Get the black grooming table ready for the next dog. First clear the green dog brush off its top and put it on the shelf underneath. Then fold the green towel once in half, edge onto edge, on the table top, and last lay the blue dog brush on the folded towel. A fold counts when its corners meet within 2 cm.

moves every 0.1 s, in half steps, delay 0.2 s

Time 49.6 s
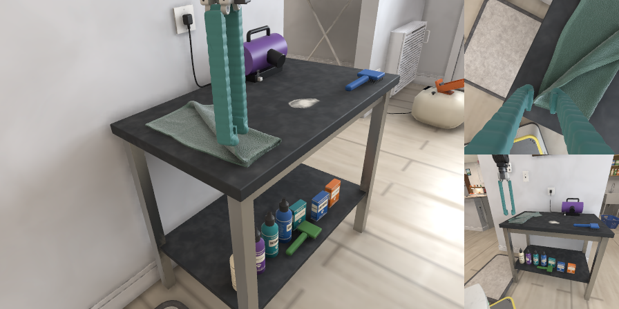C530 R496583419500600500540500592033e597437351

R476470602
R478468601502502500500
R478468601502502500500
R477470595
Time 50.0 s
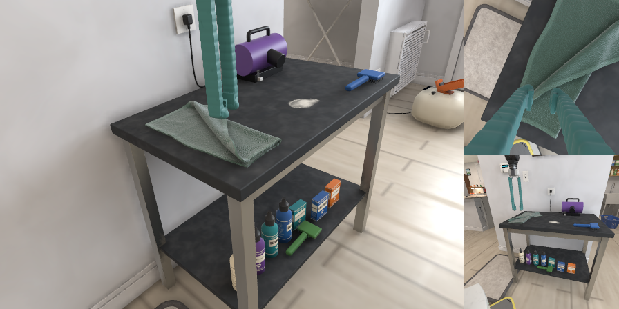C530 R490576440500600499542501591033e589443363

R480474585504504500500
R485482562
R491488539
R496494519
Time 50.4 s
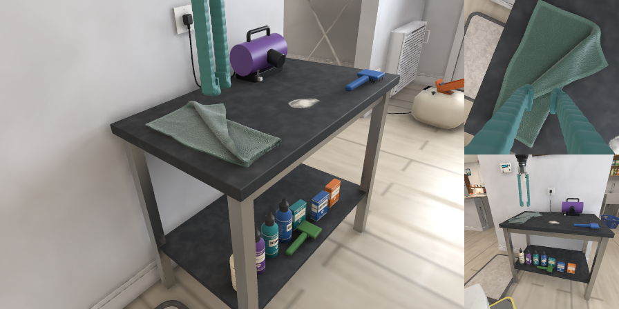C530 R486570458500600498543501590033e581450376

hold
hold
hold
hold
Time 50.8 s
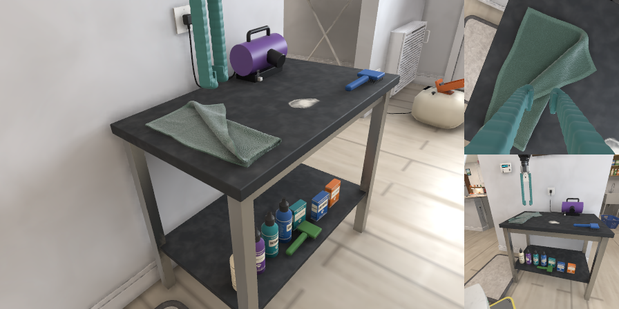C530 R484568465500600500544500590033e579452379

R499506512
R499516524500502500500
R497532547500506500500
R497542563500508500500
